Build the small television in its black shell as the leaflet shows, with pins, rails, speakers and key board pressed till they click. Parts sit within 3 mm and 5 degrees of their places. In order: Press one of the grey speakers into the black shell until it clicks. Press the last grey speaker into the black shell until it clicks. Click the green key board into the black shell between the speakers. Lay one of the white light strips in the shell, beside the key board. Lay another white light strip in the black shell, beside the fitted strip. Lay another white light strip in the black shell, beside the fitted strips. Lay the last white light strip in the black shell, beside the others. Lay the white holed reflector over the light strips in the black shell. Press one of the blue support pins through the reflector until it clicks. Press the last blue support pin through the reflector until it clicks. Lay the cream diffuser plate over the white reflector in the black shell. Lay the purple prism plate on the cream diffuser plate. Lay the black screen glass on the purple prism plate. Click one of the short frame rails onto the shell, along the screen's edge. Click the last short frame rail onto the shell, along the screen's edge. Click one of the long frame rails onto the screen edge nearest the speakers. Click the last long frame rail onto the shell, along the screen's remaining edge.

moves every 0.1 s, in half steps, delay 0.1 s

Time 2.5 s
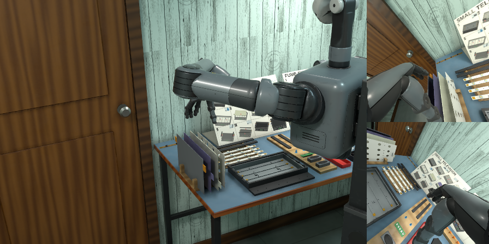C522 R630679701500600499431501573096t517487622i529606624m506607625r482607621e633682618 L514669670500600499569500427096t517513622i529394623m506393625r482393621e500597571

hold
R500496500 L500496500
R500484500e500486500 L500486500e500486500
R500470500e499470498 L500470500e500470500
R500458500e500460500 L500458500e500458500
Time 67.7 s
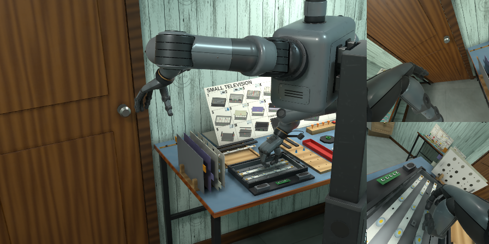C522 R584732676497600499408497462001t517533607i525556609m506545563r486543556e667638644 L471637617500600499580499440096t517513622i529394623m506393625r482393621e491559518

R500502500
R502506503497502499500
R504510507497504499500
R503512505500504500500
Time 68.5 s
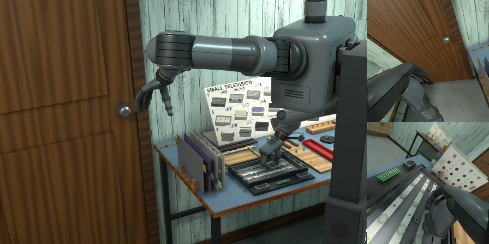C522 R585734677497600498407496464001t517533607i525556609m506545563r486543556e666639645 L471637617500600499580499440096t517513622i529394623m506393625r482393621e491559518

hold
Rt501503499i500496498
Rt500501500i500499500
Rt500499500i500501500
Rt500498500i500502500
Rt500497500i500503500
Rt500496500i500503500
Rt500493500i501509500m500499502r500499502
Rt500490502i501511500m500500506r500499505
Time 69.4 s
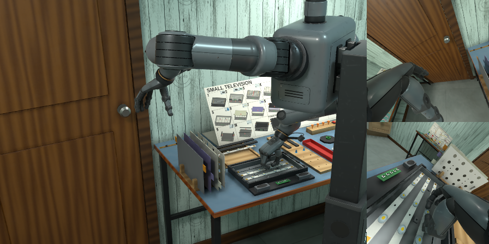C522 R585734677497600498407496464006t517530607i525559609m506545564r486543556e666639645 L471637617500600499580499440096t517513622i529394623m506393625r482393621e491559518

Rt501491502m500499507r500499505
Rt501493501i500502500m500499507r500499505
Rm500500505r500499505
Rm500501504r500499505
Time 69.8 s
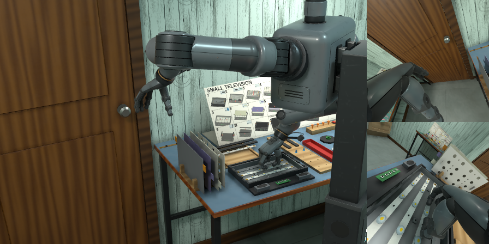C522 R584734677497600499407497464017t517522607i526568609m506543572r487541563e666639645 L471637617500600499580499440096t517513622i529394623m506393625r482393621e491559518

R501496502t501498500
R494476513m500500501
R481456531t501501501
R463456558t500504501e477506535
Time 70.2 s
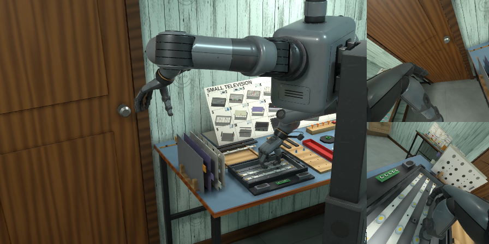C522 R584732678497600499407497464019t518520607i526568609m506544575r487540567e666638645 L471637617500600499580499440096t517513622i529394623m506393625r482393621e491559518

R448466582500498500500t500505500e454512555
R439478595e438514567
R439488598
R440494597
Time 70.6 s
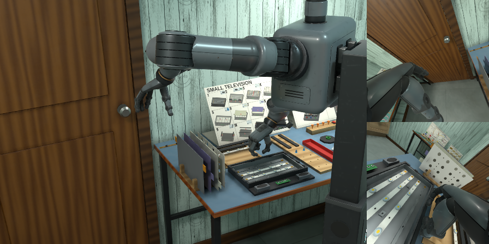C522 R572724697497600498407496463014t518525608i526568609m506544575r487540567e654641660 L471637617500600499580499440096t517513622i529394623m506393625r482393621e491559518

R442498596502498499500
R445506589
R450514579
R466518555
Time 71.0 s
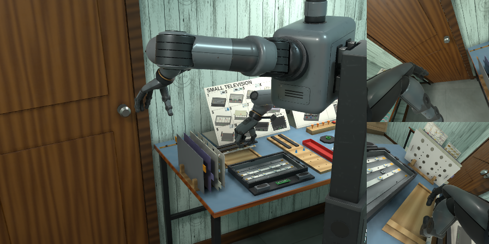C522 R561724714497600498407497462014t518525608i526568609m506544575r487540567e639640670 L471637617500600499580499440096t517513622i529394623m506393625r482393621e491559518

R481518531
R495512510
hold
hold
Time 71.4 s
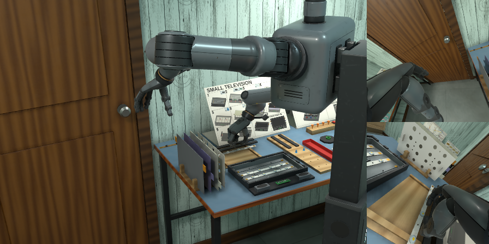C522 R555728722497600498407496462014t518525608i526568609m506544575r487540567e627639676 L470637617500600499580499440096t517513622i529394623m506393625r482393621e491559518

hold
R498514497
R497528495501498502500
R497526495
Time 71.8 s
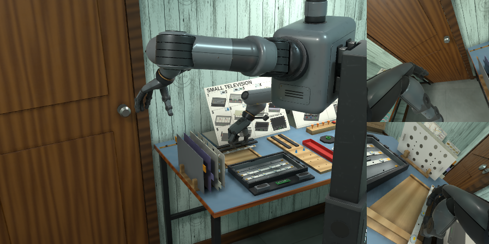C522 R555730721497600498407496462014t518525608i526568609m506544575r487540567e625639675 L471637617500600499580499440096t517513622i529394623m506393625r482393621e491559518

R497516499
R500508500
hold
hold
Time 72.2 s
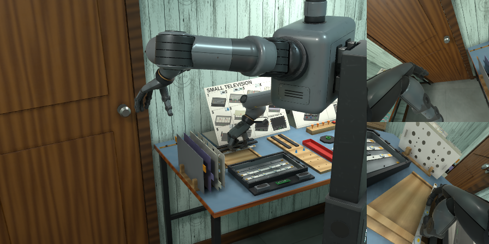C522 R555733721496600499408496462014t518525607i526568609m506544575r487540567e623639676 L471637617500600499580499440096t517513622i529394623m506393625r482393621e491559518

hold
Ri500497500
Rt500503501i500495500
Ri500495500
Rt500504500i500495499
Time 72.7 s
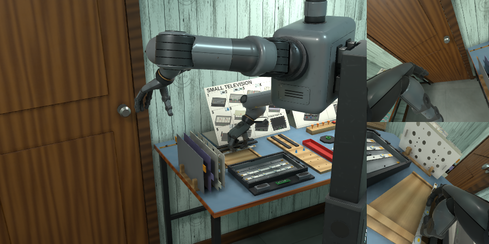C522 R555733721496600499408496462011t518527607i525564609m506544575r487540567e624639675 L471637617500600499580499440096t517513622i529394623m506393625r482393621e491559518

Ri500495500
Rt500502500i500495500
Rt500502500i500495500
Rt500503501i500495500
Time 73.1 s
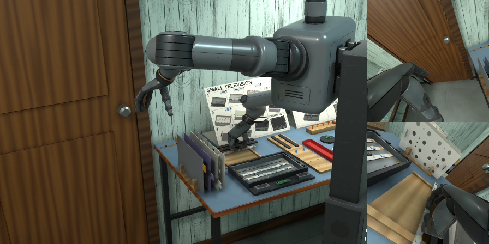C522 R555733721496600499408496462004t518530607i525558609m506544575r487540567e624639675 L471637617500600499580499440096t517513622i529394623m506393625r482393621e491559518

Ri500500499
Rt499504501i500501500
Rt500500499i500497499
Rt500501499i499494498m500500498r500500498
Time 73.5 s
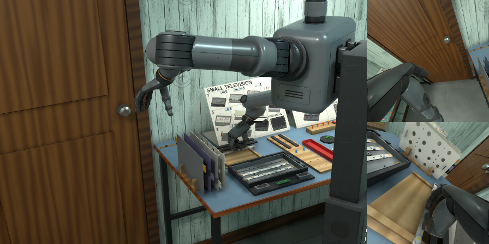C522 R555733721496600499408496462001t517534608i525557609m506544575r487540567e624639675 L471637617500600499580499440096t517513622i529394623m506393625r482393621e491559518

Rm500500497r500500497
Rt501504498i500494497m500500497r500500497
Rt501506498m500500497r500500497
R501496502i500494497m500500497r500500497
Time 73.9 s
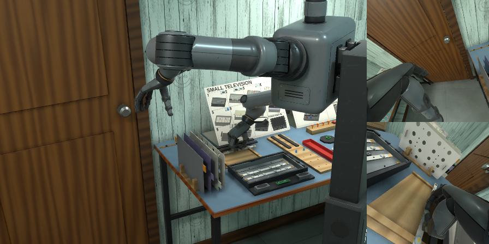C522 R555733721496600499408496462001t517532607i525555609m506544571r487540563e623639675 L471637617500600499580499440096t517513622i529394623m506393625r482393621e491559518

R502488499
R506468491m500500497r500500497
R516452476
R532450449m500500497r500501497
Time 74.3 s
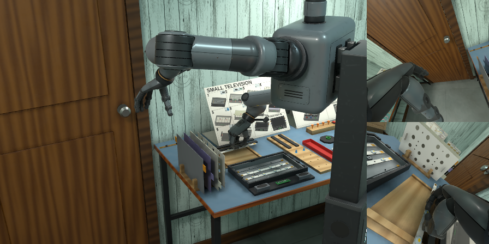C522 R556728720496600499408496462001t517532607i525555610m506544568r487540560e628639675 L470637618500600499580499440096t517513622i529394623m506393625r482393621e491559518

R547458428
R556474415m500500497r500501498
R557490414
R557506414
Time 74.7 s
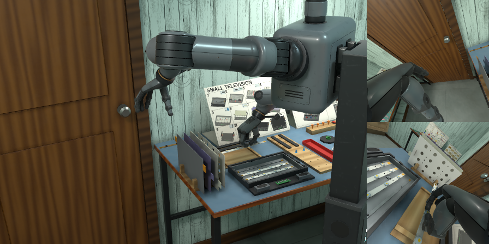C522 R568721703496600500408497462001t517532607i525555610m506544564r487542557e653640662 L471637617500600499580499440096t517513622i529394623m506393625r482393621e491559518

R556518415m500501499r500501499
R549532427498502501500
R540542439
R526542462
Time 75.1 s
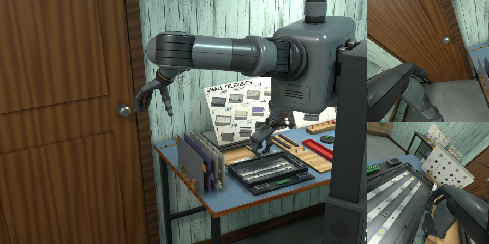C522 R578726688496600499407496463002t517532607i525555610m506545563r486542556e662639653 L471637617500600499580499440096t517513622i529394623m506393625r482393621e491559518

R511534484
R501518497
R500506500
hold
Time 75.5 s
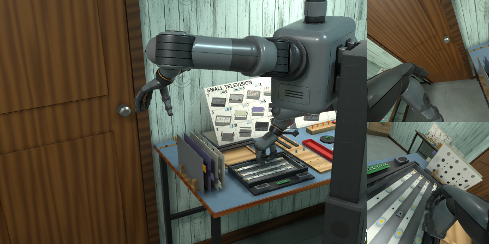C522 R580732685496600499407496463002t517532607i525555610m506545563r486543556e662640650 L471637617500600499580499440096t517513622i529394623m506393625r482393621e491559518

hold
hold
hold
R502504503
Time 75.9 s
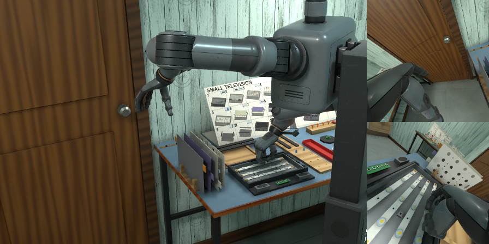C522 R580732685496600499407496463002t517532607i525555610m506545563r486543556e663640650 L471637617500600499580499440096t517513622i529394623m506393625r482393621e491559518

R506510506497502499500
R505512504
R501510502500500500500
hold
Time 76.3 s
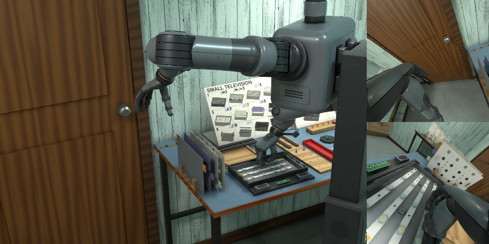C522 R581734685496600498407496463002t517532607i525555610m506545563r486543556e661640651 L471637617500600499580499440096t517513622i529394623m506393625r482393621e491559518

hold
hold
Rt501503499i500497498
Rt500499500i500499500
Ri500501500
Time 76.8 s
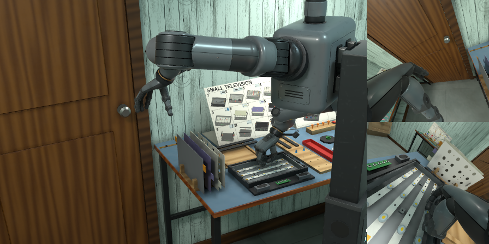C522 R581734685496600498407496463002t517532607i525555610m506545563r486543556e661640651 L471637617500600499580499440096t517513622i529394623m506393625r482393621e491559518

Rt500498500i500502500
Rt500497500i500503500
Rt500493501i501510499m500499505r500499505
Rt500489500i501514499m500500506r500497506
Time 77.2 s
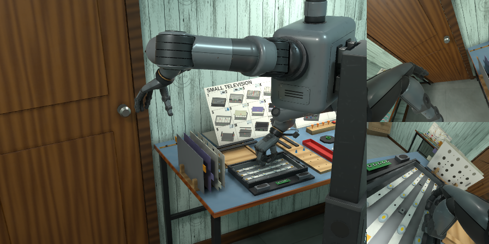C522 R581734685496600498407496463006t517529607i525558610m506545564r486542556e661640651 L471637617500600499580499440096t517513622i529394623m506393625r482393621e491559518

Rt500490500i501514500m500500506r500498508
Rt501490500m500500506
Rm500499505r500500504
Rt501494501i500501500
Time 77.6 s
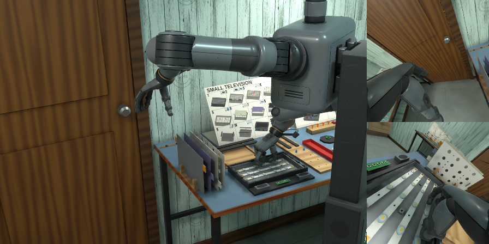C522 R581734685496600498407496463022t517520607i526573609m506544571r487540564e661640651 L471637617500600499580499440096t517513622i529394623m506393625r482393621e491559518

Rm500500502
hold
hold
R503488501498502501500t500495500
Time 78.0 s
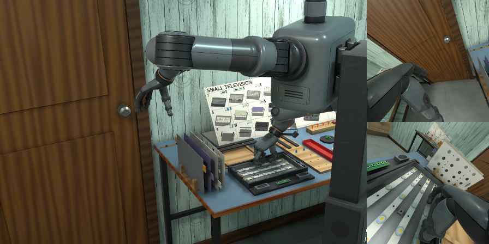C522 R580733685497600499407496463025t517518608i526573609m506544575r487540566e661640651 L471637617500600499580499440096t517513622i529394623m506393625r482393621e491559518

R500460500494504502500
R485436498484512505500t500501500e514494491
R465428496470524512500t500505500
R451436493457534515500
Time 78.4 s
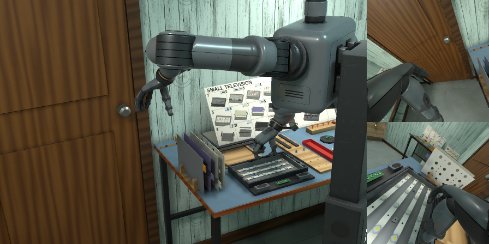C522 R578724685494599491405491470027t517515608i526574609m506544575r487540566e664639650 L471637617500600499580499440096t517513622i529394623m506393625r482393621e491559518

R446450494453538515500
R446464494453538515500
R447474495454538517500
R449480494452538518500
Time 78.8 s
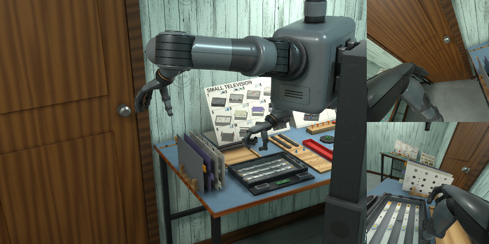C522 R566713682476589462403475503024t517519608i526574609m506544575r487540566e660642647 L471637617500600499580499440096t517513622i529394623m506393625r482393621e491559518

R450486491452538518500
R449490490454538517500
R447492491454538517500
R449494490453538515500
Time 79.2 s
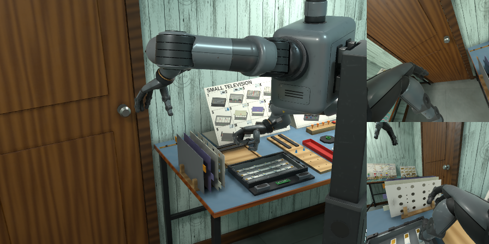C522 R554710680452568444413471540024t517519608i526574609m506544575r487540566e653646642 L471637617500600499580499440096t517513622i529394623m506393625r482393621e491559518

R449498487453538515500e469512470
R449500487454538517500e482506486
R449502487454538517500e489504497
R449506487455540514500e486504497
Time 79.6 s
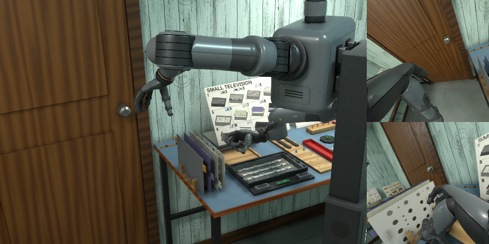C522 R542708677429540442432482571024t517519608i526574609m506544575r487540566e647649637 L471637617500600499580499440096t517513622i529394623m506393625r482393621e491559518

R448508485453540515500e476506492
R447512484456538516500e463510478
R448516485457536515500
R457516487464530513500
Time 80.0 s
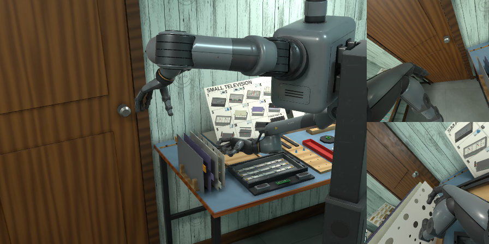C522 R529710675409510459459506591024t517519608i526574609m506544575r487540566e638651633 L471637617500600499580499440096t517513622i529394623m506393625r482393621e491559518

R470518490475520509500
R485516495486512504500
hold
R500502500
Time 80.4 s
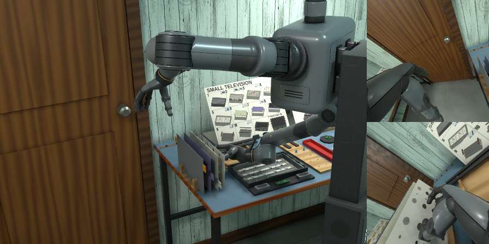C522 R525713673405501468468517593024t517519608i526574609m506544575r487540566e631652628 L471637617500600499580499440096t517513622i529394623m506393625r482393621e491559518

hold
hold
hold
hold
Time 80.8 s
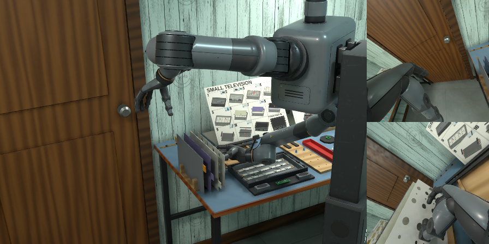C522 R525713673405501468468517593024t517519608i526574609m506544575r487540566e631652628 L471637617500600499580499440096t517513622i529394623m506393625r482393621e491559518

R500498500
hold
hold
hold
R486502492
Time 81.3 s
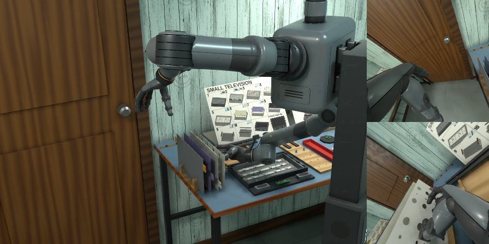C522 R525713673405501468468517593024t517519608i526574609m506544575r487540566e631652628 L471637617500600499580499440096t517513622i529394623m506393625r482393621e491559518

R475504487499500503500e482502509
R475502487e485502514
R484502493
R491500496
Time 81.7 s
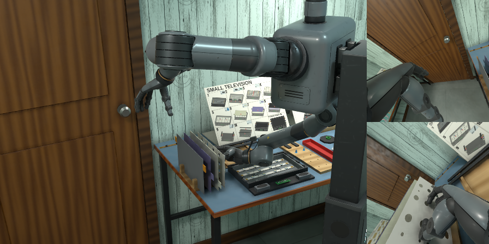C522 R521713671405500468468517593024t517519608i526574609m506544575r487540566e629652630 L471637617500600499580499440096t517513622i529394623m506393625r482393621e491559518

hold
hold
hold
R499500498501498497500
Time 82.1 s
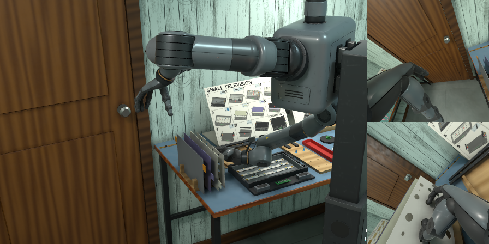C522 R520713671405500468468517593024t517519608i526574609m506544575r487540566e628652630 L471637617500600499580499440096t517513622i529394623m506393625r482393621e491559518

R499500498501498494500
R499498498501500494500
hold
hold
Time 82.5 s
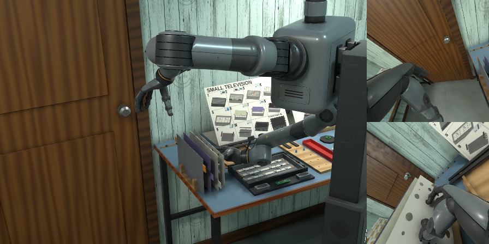C522 R520713671406503467468517593023t517519608i526574609m506544575r487540566e630652630 L471637617500600499580499440096t517513622i529394623m506393625r482393621e491559518

Rt500500499
Rt500501500i500497500
Rt500504500i499495500
Ri499495500
Rt500504500i500500499
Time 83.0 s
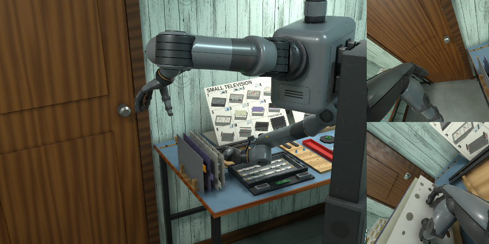C522 R519713670406503467468517593020t517521608i526570609m506544575r487540566e630652630 L471637617500600499580499440096t517513622i529394623m506393625r482393621e491559518

Rt500500499i500498499
Rt501502499i500496498m500500498r500500499
Rt501504499i500493498m500500497r500500497
Rt501505499m500500497
Rt501506499i500493498m500500497r500500497
R500500500t501506498m500500497r500500497
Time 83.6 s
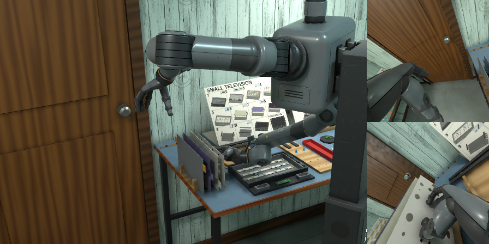C522 R519713670406503467468517593020t517521608i526570609m506544572r487540564e630652630 L471637617500600499580499440096t517513622i529394623m506393625r482393621e491559518

Rm500500497r500500497
Rm500500497r500500497
hold
Rm500500497r500501497
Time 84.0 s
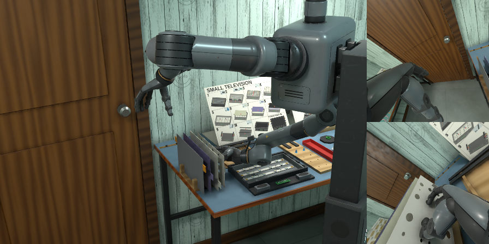C522 R519713670406503467468517593020t517521608i526570609m506544568r487540560e630652630 L471637617500600499580499440096t517513622i529394623m506393625r482393621e491559518

hold
Rm500500497 L500498500
R500490500m500501498r500501499e500490504 L500490500e500486500
R500474500e500474504 L500474500e500470500
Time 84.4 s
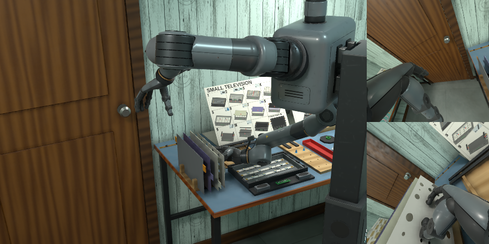C522 R519713670406503467468517593020t517521608i526570609m506544565r487541557e630652630 L471636617500600499580499440096t517513622i529394623m506393625r482393621e491559518

R500460500e499462503 L500462500e500460500
R500460500e498460501 L502460499e500460500
R502472499e498470501 L502470499e500470500
R500488500e498486501 Le500486500
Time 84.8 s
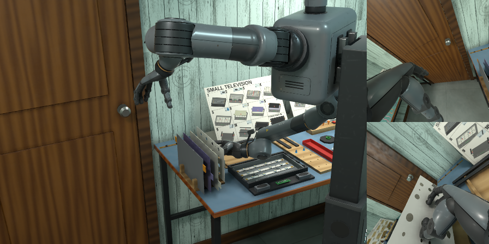C522 R519705670406503467468517593020t517521608i526570609m506545564r487542557e630645630 L471629617500600499580499440096t517513622i529394623m506393625r482393621e491552518

Re500498500
hold
hold
L500498500
